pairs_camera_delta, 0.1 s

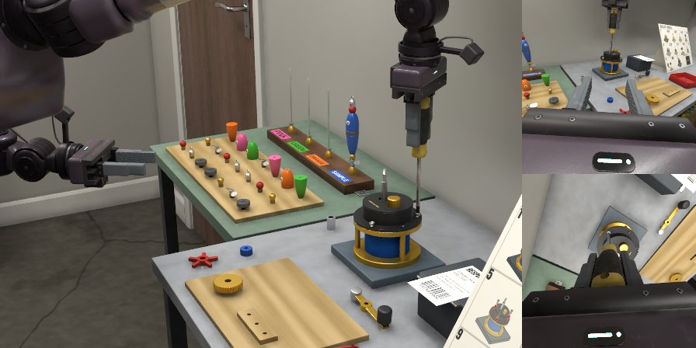R 255 -63 1405, 4 93 36, -54 32 -78, 33. L -207 -19 1541, 98 3 -20, -20 37 -91, 49. Base. Camera 693, -4 -93 -36

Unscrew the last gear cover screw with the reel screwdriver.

R: position x=-1 y=+4 z=+0 rotation rx=-0.8 ry=-27.2 rz=-10.2 grip=-33 | L: position x=+0 y=+0 z=+0 rotation rx=-0.1 ry=+0.0 rz=+0.0 | base forward=+0 left=+0 turn_left=+0.0
